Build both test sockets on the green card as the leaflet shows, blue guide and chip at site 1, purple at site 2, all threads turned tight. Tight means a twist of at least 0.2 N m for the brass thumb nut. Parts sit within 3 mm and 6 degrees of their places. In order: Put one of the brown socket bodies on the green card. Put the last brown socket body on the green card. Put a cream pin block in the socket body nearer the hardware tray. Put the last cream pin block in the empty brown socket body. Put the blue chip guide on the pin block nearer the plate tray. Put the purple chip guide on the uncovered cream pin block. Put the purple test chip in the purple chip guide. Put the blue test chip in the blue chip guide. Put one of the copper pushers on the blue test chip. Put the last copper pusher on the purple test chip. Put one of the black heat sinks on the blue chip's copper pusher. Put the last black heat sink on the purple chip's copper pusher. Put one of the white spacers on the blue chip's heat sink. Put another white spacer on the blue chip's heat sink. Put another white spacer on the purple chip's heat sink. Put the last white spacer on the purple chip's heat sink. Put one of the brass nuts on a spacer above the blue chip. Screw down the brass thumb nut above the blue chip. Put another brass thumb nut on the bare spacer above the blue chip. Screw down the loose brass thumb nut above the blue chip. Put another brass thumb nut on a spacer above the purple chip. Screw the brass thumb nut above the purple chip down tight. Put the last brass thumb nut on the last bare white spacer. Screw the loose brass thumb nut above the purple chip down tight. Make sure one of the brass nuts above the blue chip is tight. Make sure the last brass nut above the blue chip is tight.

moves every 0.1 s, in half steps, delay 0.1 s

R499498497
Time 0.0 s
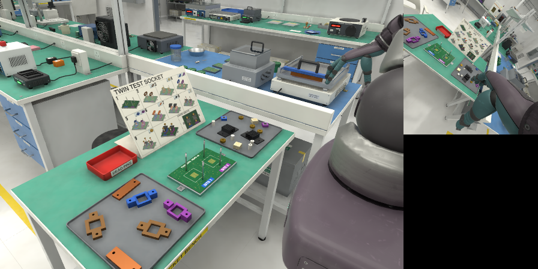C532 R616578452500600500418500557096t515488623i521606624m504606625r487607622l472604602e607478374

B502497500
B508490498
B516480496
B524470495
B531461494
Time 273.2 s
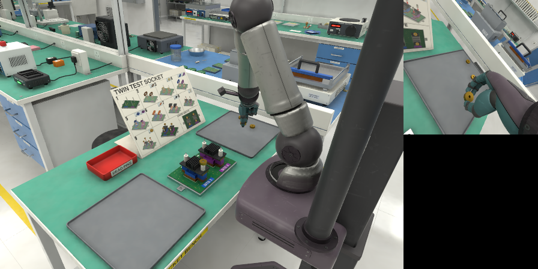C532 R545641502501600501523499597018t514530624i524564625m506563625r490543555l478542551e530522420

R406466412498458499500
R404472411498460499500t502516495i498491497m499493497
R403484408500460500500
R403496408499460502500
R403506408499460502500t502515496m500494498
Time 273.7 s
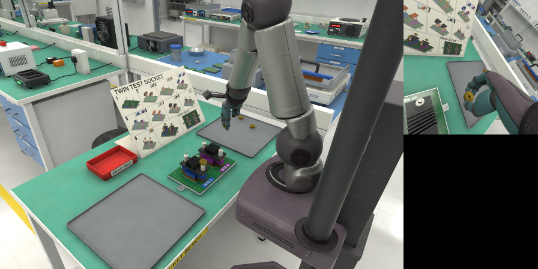C532 R523635482501600501491500600018t515531624i524563625m506563625r490543555l478542551e535516397

R402510410499460502500
R402514410500460500500
R402514410500458500500
R406516412500460500500i498492498
R410514417497462501500t501514496
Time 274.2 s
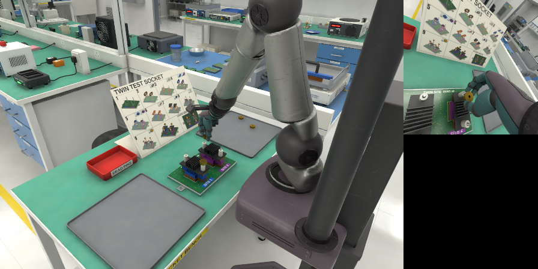C532 R505637466501600501466499594018t514530624i524563625m506563625r490543555l478542551e535516390

R424512428497468501500
R440510443499474502500t501513496
R459506460499482502500
Rt501512496m500495498
Ri498492497
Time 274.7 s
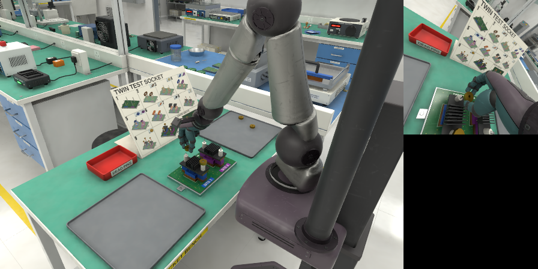C532 R489640452501600501446500584018t514530624i524564625m506563625r490543555l478542551e534517387

hold
R502498501t502514496m500494498
Rt502517495i499491497
Rt502519494i499490497m500493497
hold
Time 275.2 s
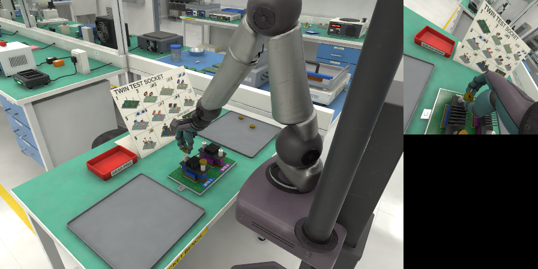C532 R488640451500600500444500583018t514530624i523564625m506563625r490543555l478542551e534517387

R504500501m500492497
Rt502518494
hold
hold
hold
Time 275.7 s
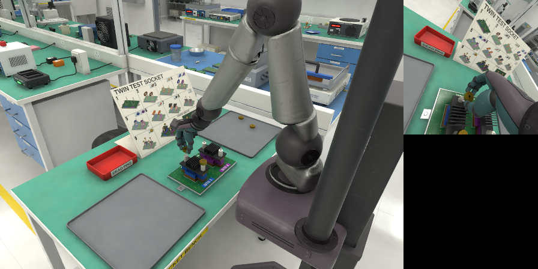C532 R488640451500600500444500583018t514531624i524563625m506563625r490543555l478542551e534517388

R501502503
R501506503502500501500
R501510503
R502510501
R502510501t502517495m500493497
R503510499
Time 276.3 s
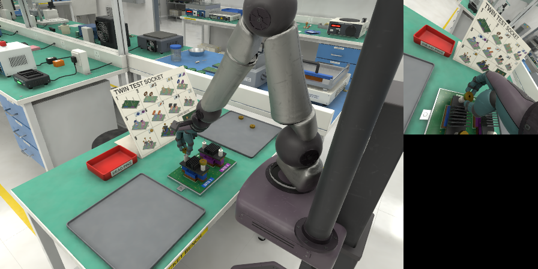C532 R488642451500600501444499583018t514531624i524563625m506563625r490543555l478542551e533517389

R502512501
R502512501500502500500
R504510501498520499500
R504504501500538500500
R502498501500498500500
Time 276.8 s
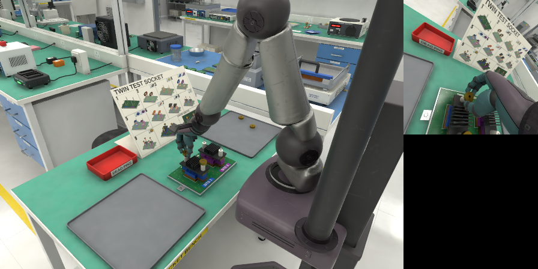C532 R488644451500600501449500586018t514530624i524563625m506563624r490543555l478542551e530518389

hold
hold
R502498501
hold
Rt500517495m501495498
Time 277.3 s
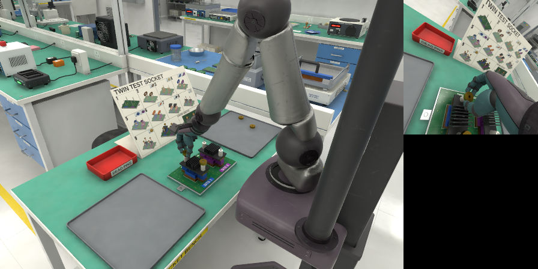C532 R488644451500600501446499584017t515530624i524563625m505563625r490543555l478542551e530518389

Rt500513496i498492498m501495499
Rt500505498i499497499m500498499
Rt501499500i500501500m499500500
Rt501497500i500503500m499502500
Rt501496500i500505500m500505500
Rt500488500i500513500m500513500r500499502l500499501
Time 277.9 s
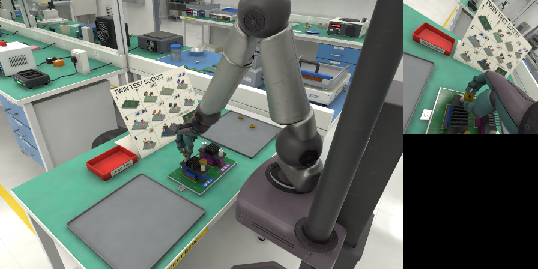C532 R488644451500600501446499584022t515528624i524566625m505565625r490543555l478542551e530518390

Ri500510500m501512500r500498506l501498505
Rt500493500m501507500r500498504l501499504
Rr500498507l501498504
Rl501498503
R499500502r500499505
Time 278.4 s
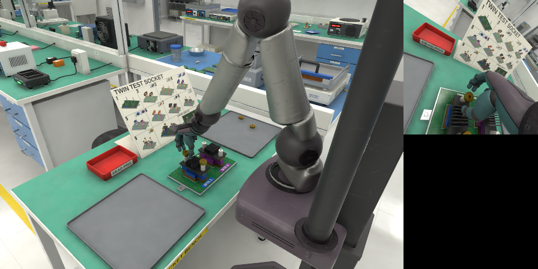C532 R488644451500600501446499584044t515517624i524576625m506577625r490540562l479539556e530518390

R480504510l500500502
R457508521497500501500
R446508532
R454504539l500501501
R479500548
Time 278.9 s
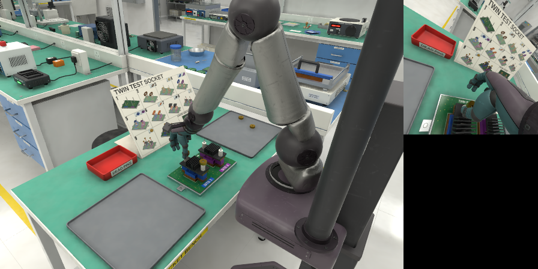C532 R481646454500600500446500584047t516514624i524576625m506576625r490540566l479539559e526520392

R505498553t499504500
R532498541t497504500
R551498522t494503500
R555500494t492500500
R547502470t492496500
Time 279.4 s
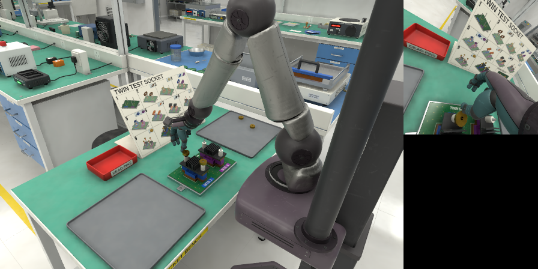C532 R483645462500600500446500584037t518524624i524576625m506576625r490540566l478539559e526520400

R523502453t495493500
R501500449t499491501
R476500460t502491501
R460500475t506493501
R455500501t509497501
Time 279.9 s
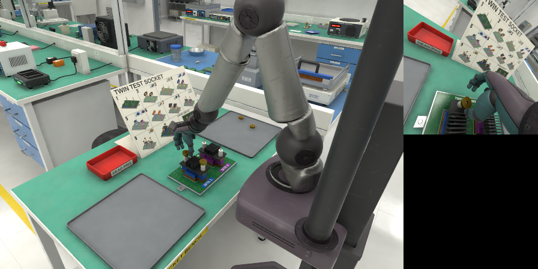C532 R485645455500600500446500584048t506514624i524576625m506576625r490540566l478539559e529518396

R460498524t510502500
R478498543t508506500
R501498551t504509500
R530498540t501508500
R550498522t497507500
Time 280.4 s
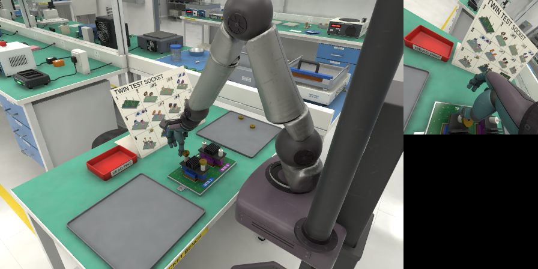C532 R479646460500600500446500584047t522514625i524576625m506576625r490540566l479539559e524521397

R555500494t494504500
R547500470t492498500
R525502454t492492500
R502502448t495487501
R477502456t500485501
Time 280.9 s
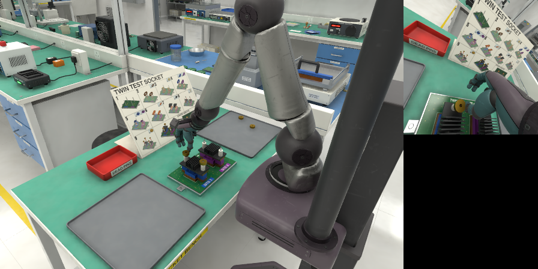C532 R487645458499600500446500584034t510527623i524576625m506576625r490540566l479539559e530518399

R459502473t505487502
R454500499t509494501
R458500523t510500501
R479498541t508505501
R501498551t505508500
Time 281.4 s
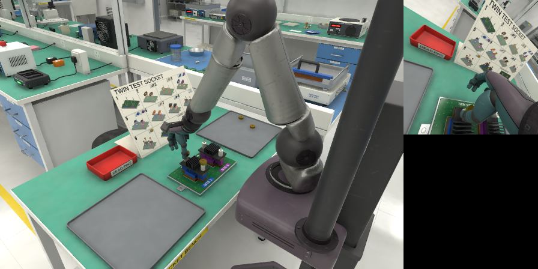C532 R480646456500600500445500584054t516507624i524576625m506576625r490540566l479539559e525520394

R530498540t501509500
R549498524t497509500
R555500494
R549500471t492499500
R526502452t491493500
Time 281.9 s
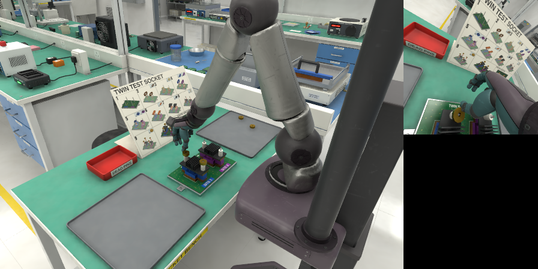C532 R485645462499600500446500584034t521528624i524576625m506576625r490540566l479539559e528519401

R502502446t493487501
R475502455t498484502
R459502473t505486502
R453500500t509492501
R458500523t511500501
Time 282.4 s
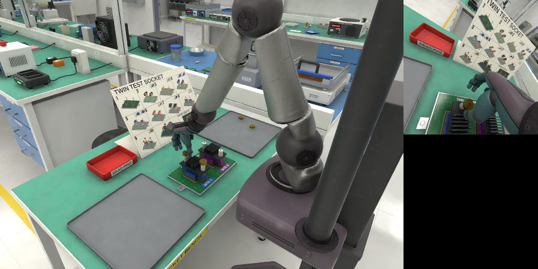C532 R484646454500600500445500584052t508510624i524576625m506576625r490540566l479539559e528519395

R479498541t508505500
R502498549t505509500
R530498540t501510500
R547498523t498507500
R553498495t494505500
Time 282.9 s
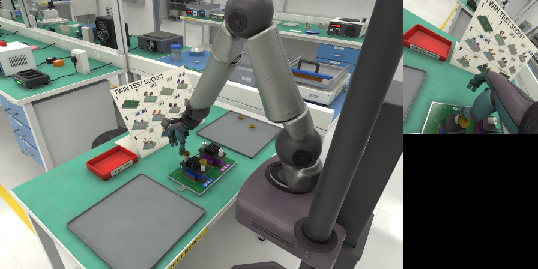C532 R481646461500600500446500584045t523517624i524576625m506576625r490540566l479539559e525520399

R547500470t492500500
R525502454t492495500
R501502449t496491500
R474502459t500489501
R458500475t505490501
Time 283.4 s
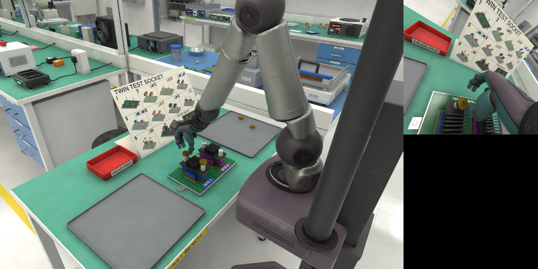C532 R487646457500600500446500584040t507521623i524576625m506576625r490540566l479539559e530518399

R453500502t509495501
R458498528t511502501
R481498548t509507501
R510498556t505511500
R543498541t500512500
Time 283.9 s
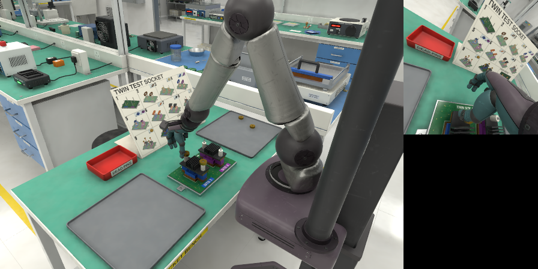C532 R479646458500600500446500584053t521509625i524576625m506576625r490540566l479539559e524521396

R566498517t496510500
R559500476t494504500
R538500446t492498500
R499500438t493495500
R469500451t496493501
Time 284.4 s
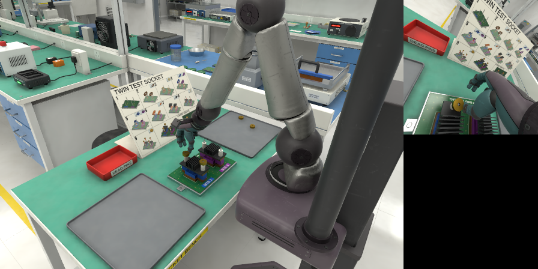C532 R488646459499600500446500584036t514525623i524576625m506576625r490540566l479539559e531518401

R450500478t501492501
R444500502t508494501
R457498527t512500501
R473498546t517507502
R501496551t520515502
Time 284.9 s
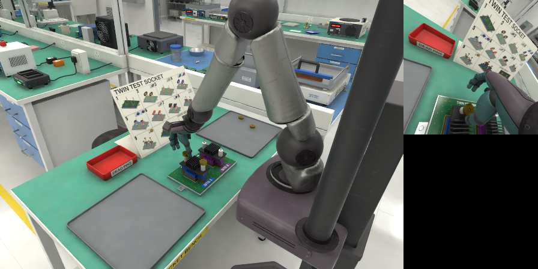C532 R482646456501600499445501584060t499502622i524576625m506576625r490540566l479539559e526520395

R527496550t523523502
R543498522503514503500t521531500
R554500492503526503500t515535498
R537498462502534501500t509537497
R512498449502534501500t505531495
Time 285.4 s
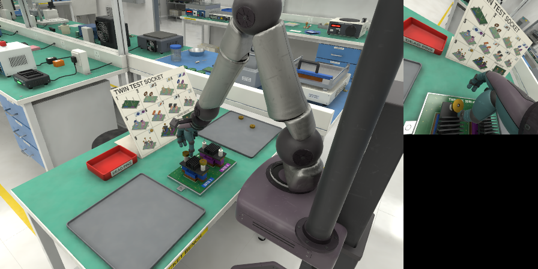C532 R489646460500600499451501587050t521511624i524576625m506576625r490540566l479539559e528519400

R485498448502532501500t503522495
R474494455501526503500t503514496
R475492470501518503500t506507498
Rt509503500
Rt508501500
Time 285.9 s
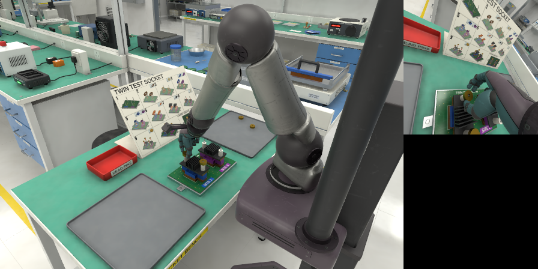C532 R488646451500600500468500595031t519530622i524576625m506576625r490540566l479539559e520526374

Rt503498501
Rt499494502
R501500503t494489502
R484500516t493489501
R466500535t494492501
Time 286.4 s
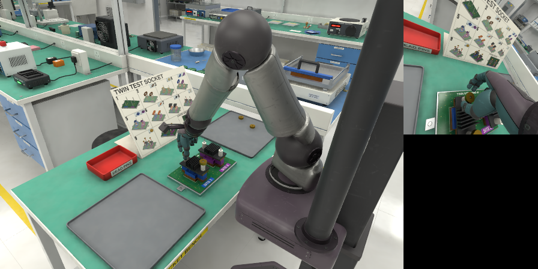C532 R487646451500600500469500595040t518522624i524576625m506576625r490540566l479539559e518528371

R463500551
R473500558
R501498558
R527498554t497506499
R553498529
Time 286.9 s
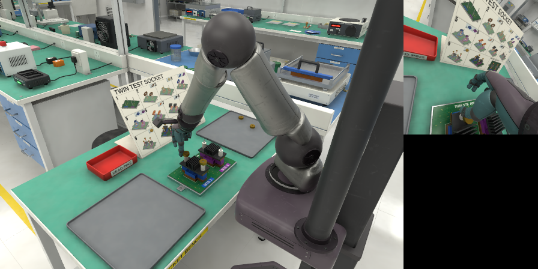C532 R482646460500600500469500595047t521514625i524576625m506576625r490540566l479539559e514529378

R570498501t491506499
R556498467t486506499
R524500438t489498500
R481498445t498497500
R457498466t502497501
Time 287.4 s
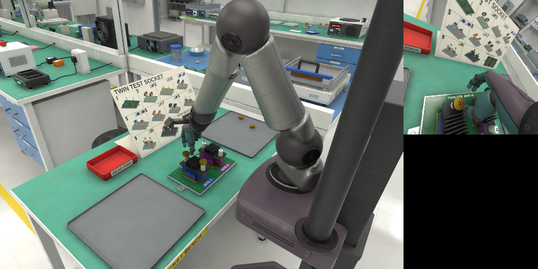C532 R490646457499600500470500595041t512520624i524576625m506576625r490540566l479539559e520524383

R450500497
R452498521t506500501
R472498543500500500500t507504500
R495498557t506509500
R528498552t502510499
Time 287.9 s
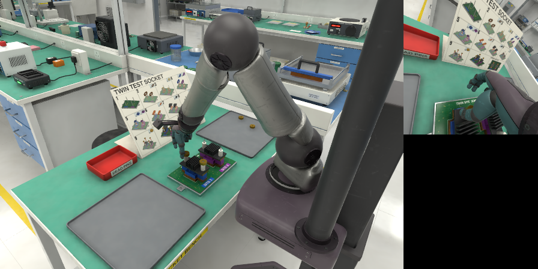C532 R482646458500600500469500595050t518512625i524576625m506576625r490540566l479539559e514530375

R554498534t498507499
R566498498t494506499
R561500460t493500500
R524500432t495497501
R487500423t498496501
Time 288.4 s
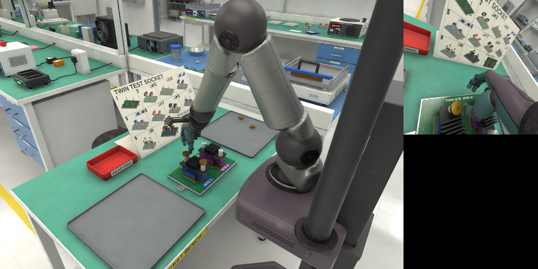C532 R491646458500600500469500595040t515521624i524576625m506576625r490540566l479539559e520524382

R474498442t500496500
R480498467
hold
hold
hold
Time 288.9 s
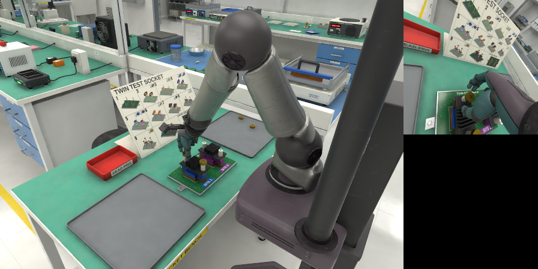C532 R487646451500600500469500595044t515517624i524576625m506576625r490540566l479539559e519528371

hold
R502498501500502500500t500511500i500490500m500490500
R502498501500504500500t500512500i500488500m500488500
R502498501500506500500t500511500i499488500m500488500
R502500501500506500500t500509500i499489500m500489500
R502500501500506500500t500508500i500495500m500501500
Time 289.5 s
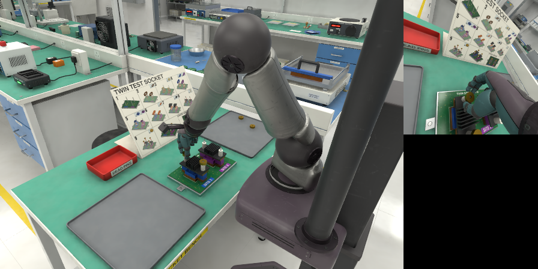C532 R487645451500600500471500596023t515528624i524565625m506566625r490540566l479539559e518529369

R503500499500506500500t500499500i500499500m500498499
R503500499500506500500t502512496i499495498m499492496r500500499l500500499
R502500501500510500500t503524491i498488496m499484494r500500497l501500497
R502502501500532500500t503524490i498488495e463570425
R502500501500558500500t503523491r500500497e446618390
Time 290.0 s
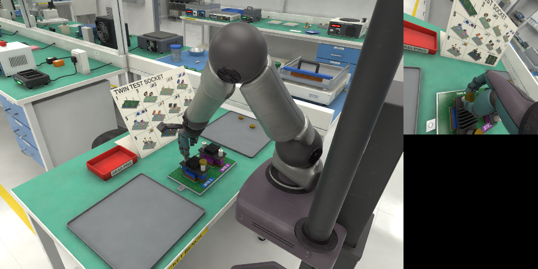C532 R487646451500600500475500597018t515530624i524561625m506565626r490540565l479539558e516532365

R502500501500582500500t504527489i497488495m499484493r500500497l500500498
R504498501500596500500t506530488i497487495m499482492l500500498
R505498504500604500500t508531487i497486495m499481491r500500497l500501498
R506498502500608500500r500500497l501501498
R506498502500610500500t510530487l500501498
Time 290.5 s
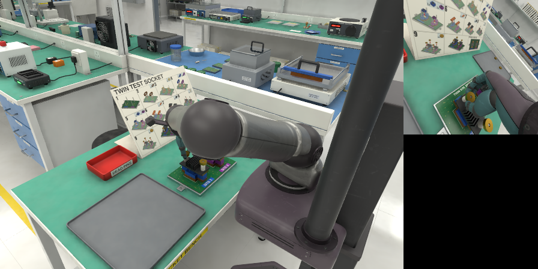C532 R487646451500600500527500596016t511531623i524560625m505565626r491540560l479540555e504561345

R506498502500610500500
R506498500498596499500t512530487r499501498l500501498
R506498500498574499500e458538547
R507498498498554499500t514530487
R508498494498542499500t507530487i497488495m501477490r500502499l500501499
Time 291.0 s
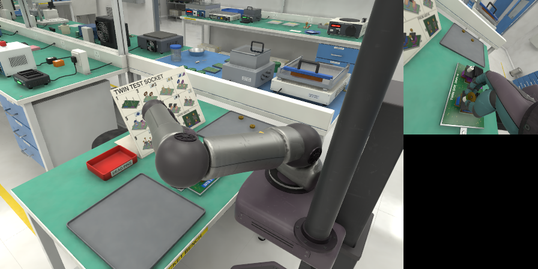C532 R486646452500600501583500556013t514533623i524557624m504566626r490541557l479541552e492577351

R509498493497538501500
R503498499500494500500
hold
hold
hold
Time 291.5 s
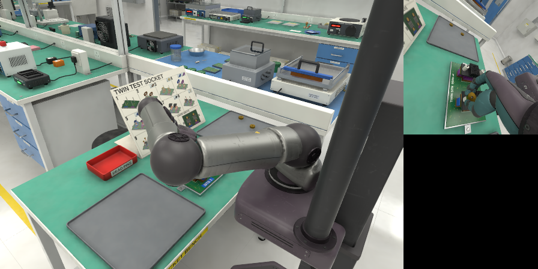C532 R487646452501600502588499547013t515533623i524555624m509566626r490542556l478542551e491579353

hold
R502500501500500500500t507529488i497490496m497479491r500501499
hold
Ri498491496m497478490
Rm498476489
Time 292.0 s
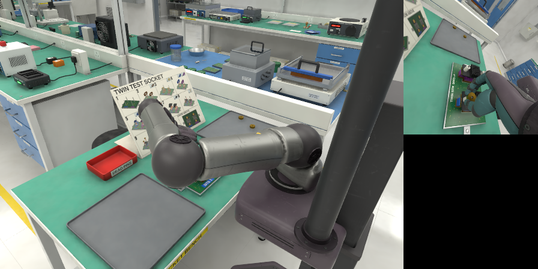C532 R486646452501600502588498548013t515533623i523556624m507566626r490543556l478542551e491580353

R502498501500500500500
Rt507529487m497478490
hold
hold
Rt508530487i498492497m499474488
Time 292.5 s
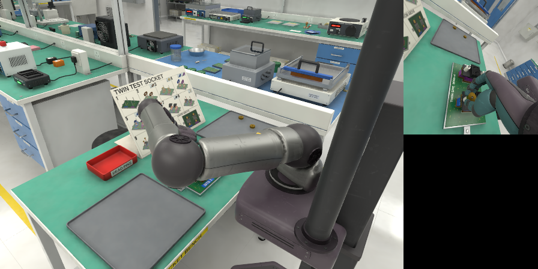C532 R486646453501600503588497548004t520540621i523552622m505566626r490543555l478542551e490580353

Rt500519492i498492497
hold
Rt498516493m502478490
R503500492497500501500t499508497i500498499m501490496
R503500492497496503500t500500499i501502500m499501500
Rt500497499i501504500m498502499
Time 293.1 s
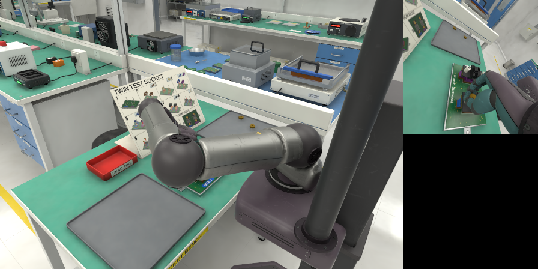C532 R487645453501600503588497548003t522540622i522551623m506564626r490543555l478542551e490580353

R504500495497494503500t500495499i500506500m499504499
R504500495497494501500t497484502i501516502m500510499r500499502l500499501
R505498498500494500500t494482503i501521502m501511499r500498506l501497503
R505500498500496500500t494487502i501522502m502505499r500498504l500498504
Rt496495501i499509501m502499500r500499507l501498504
